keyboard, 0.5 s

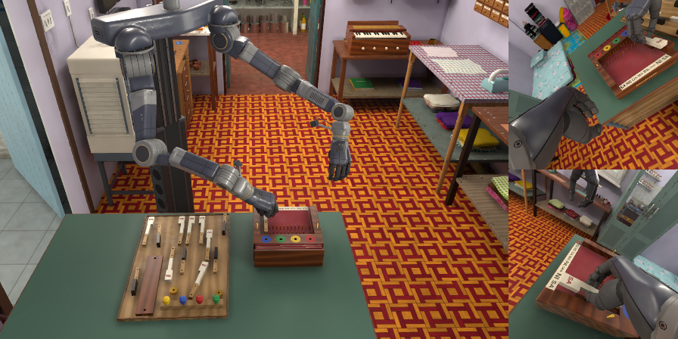R 39 957 1125, 8 98 19, 100 -8 -5, 7, tips 15 35 124, 24 56 126, 6 57 125, -10 43 56, -22 42 51. L 292 899 1283, -7 99 12, 3 -12 99, 20, tips 15 -29 124, 21 -64 125, 4 -64 126, -12 -65 122, -28 -67 109. Base. Camera 1890, 0 56 83, 100 0 0

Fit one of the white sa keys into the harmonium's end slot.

R> f7 s1 x7 L> x1
